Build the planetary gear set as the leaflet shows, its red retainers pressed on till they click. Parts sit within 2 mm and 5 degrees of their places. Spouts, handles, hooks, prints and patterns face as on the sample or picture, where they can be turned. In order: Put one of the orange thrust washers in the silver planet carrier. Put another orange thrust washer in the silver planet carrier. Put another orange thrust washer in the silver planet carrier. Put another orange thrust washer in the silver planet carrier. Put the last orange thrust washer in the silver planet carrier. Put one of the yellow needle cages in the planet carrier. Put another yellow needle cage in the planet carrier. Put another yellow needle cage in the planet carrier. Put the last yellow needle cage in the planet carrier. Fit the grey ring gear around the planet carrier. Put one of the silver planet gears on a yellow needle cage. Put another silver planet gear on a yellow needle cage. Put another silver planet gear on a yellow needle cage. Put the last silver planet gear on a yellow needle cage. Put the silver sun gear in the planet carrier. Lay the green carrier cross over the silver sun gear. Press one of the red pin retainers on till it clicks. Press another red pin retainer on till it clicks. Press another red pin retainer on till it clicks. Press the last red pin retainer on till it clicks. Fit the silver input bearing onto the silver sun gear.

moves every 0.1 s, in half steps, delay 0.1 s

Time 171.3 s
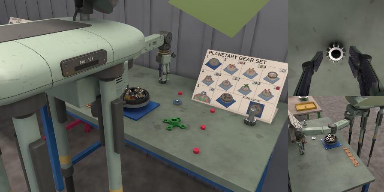C526 R531639605500600500545500411060e475589535

hold
hold
R500500500500500500476
hold
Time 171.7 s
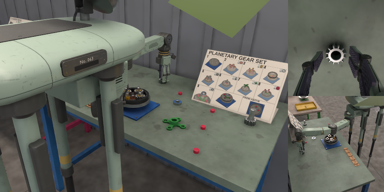C526 R531641605500600500545500411060e475589535

hold
hold
hold
hold
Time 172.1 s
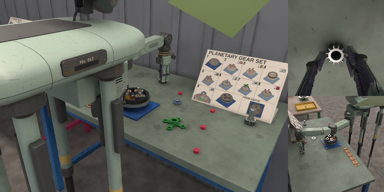C526 R531641605500600500545500411049e475589535

hold
hold
hold
hold
R498478499
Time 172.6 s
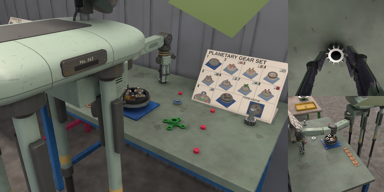C526 R531641605500600500545500411048e475589535

R496458492
R483442468501498498500
R468442442500496500500
R453448422500494500500
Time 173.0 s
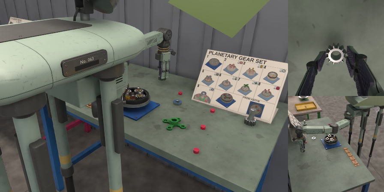C526 R528633601500600501546501411048e471586535

R449458411497494500500
R447468404497494500500
R447472404497494500500
R447474404497494500500e409486469
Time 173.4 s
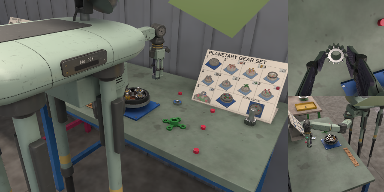C526 R518625583500600501549501413048e448579531

R447472404497494500500
R447474404497494500500
R447474401497494500500
R447474401497494500500
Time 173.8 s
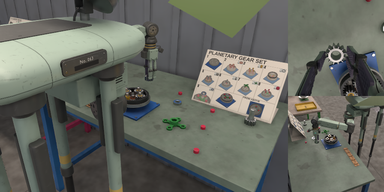C526 R507619562500600501553501415048e429575523

R447474404497494500500
R445474403497494500500
R445474403497494500500
R447474404497494500500
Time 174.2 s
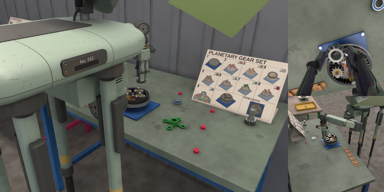C526 R495614542500600501556501417048e414572512

R449478405497494500500
R449484405497494500500
R452492414497494500500
R466510438
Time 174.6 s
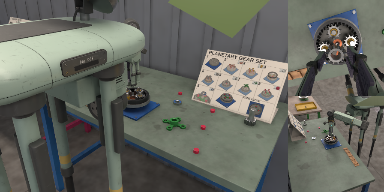C526 R484610522500600501560501420048e401571499

R481524463
R493522486
R497514497
R498506499
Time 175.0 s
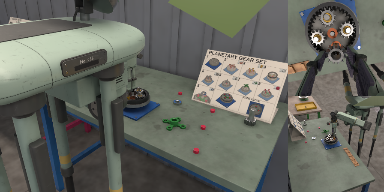C526 R481614516500600500561500421048e396574493

hold
R500500500
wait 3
R500500500
R500502500
R500506500
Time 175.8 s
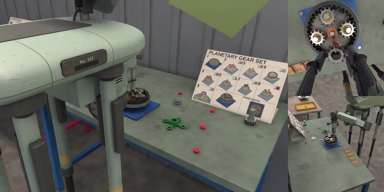C526 R481615516500600500561500421048e395574493

R500510500
R500510500
R500510500
R500510500
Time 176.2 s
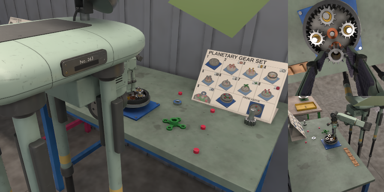C526 R480617516500600500561500421048e395575493

R500512500
R500510500
R500510500
R500510500
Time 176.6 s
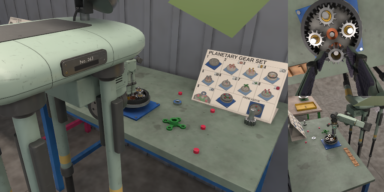C526 R481619516500600500561500421048e395576494

R500510500
R500510500
R500510500
R498510499
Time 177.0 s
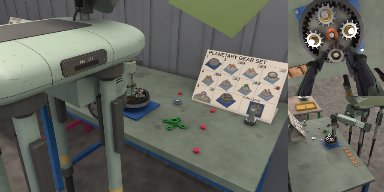C526 R481622516500600500561500421048e395578494

R498510499
R500510500
R502510501
R500510500
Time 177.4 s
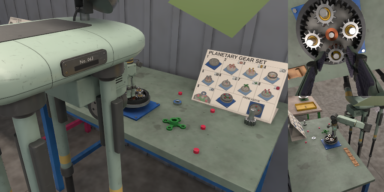C526 R480624515500600500561500421048e394579494

R500512500
R500508500
hold
hold
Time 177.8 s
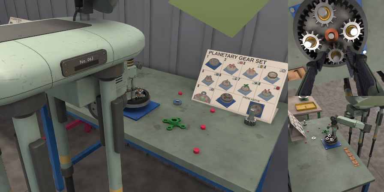C526 R480627516500600500561500421048e394580494

R500500500500500500510
R500500500500500500504
hold
hold
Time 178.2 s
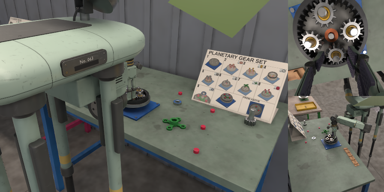C526 R481627516500600500561500421052e394580494

hold
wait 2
R500480500
R504460498500500500481
R524444494
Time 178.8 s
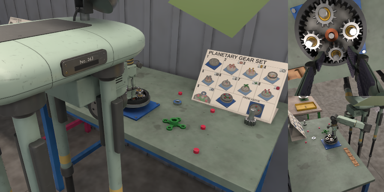C526 R481624516500600500561500421052e394579494

R550442490
R577460486
R596482481
R607494477e592468574
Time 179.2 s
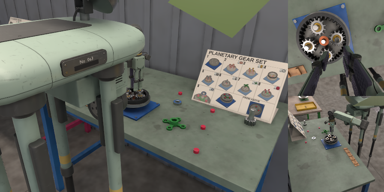C526 R493614513500600500561500421033e402570500

R607500477e598488579
R606504479501500498500e607504581
R603504479e609506569
R604504477e614512563
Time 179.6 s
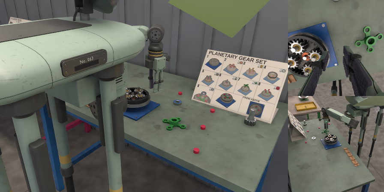C526 R515614508499600500561501421033e424565516

R606504479e620512553
R606504479e616500536
R609504478e614494522
R605502480e616512520
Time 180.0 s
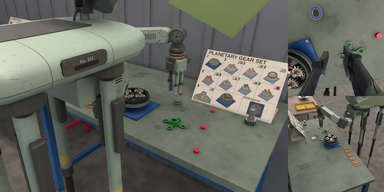C526 R538615504499600500561501421033e449566527

R606502479e615518515
R606502479e610508503
R606502479
R606500479
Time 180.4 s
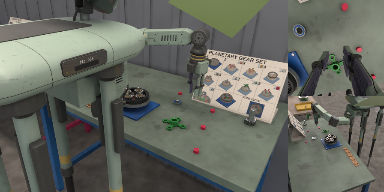C526 R560615499499600500561501421033e474567529

R605500480
R606498482
R608500480
R605500480
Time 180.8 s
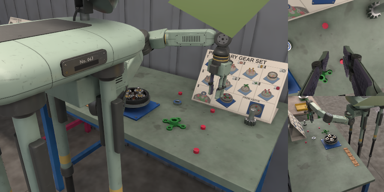C526 R583615494499600500561501421033e496566524

R606500482
R606500482
R605502480
R602508481
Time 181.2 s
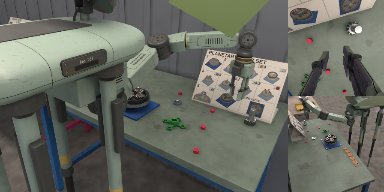C526 R605614490499600500561500421033e517568513

R591516484
R565528491
R537534497
R516526503
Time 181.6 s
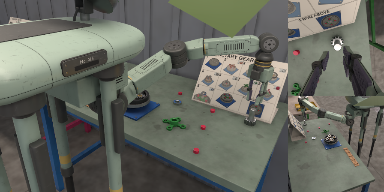C526 R622618486499600500561501421033e534573499

R503512503
hold
hold
R500500503
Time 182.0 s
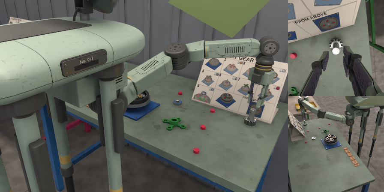C526 R623621486500600500561500421033e535575499

hold
hold
hold
R498514499
R498526499
